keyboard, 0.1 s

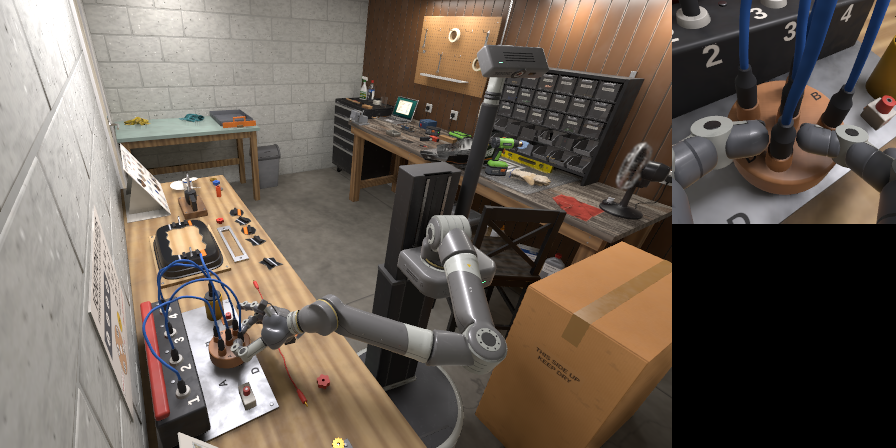R -233 770 689, -89 45 10, 9 -5 100, 19, tips 0 -23 156, 30 94 177, 0 19 159, -30 97 176. Base. Camera 867, 3 49 87, 100 -5 0

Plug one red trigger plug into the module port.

> d9 r4 s1 l1 z2 index 0 11 -6 ring 0 10 -6
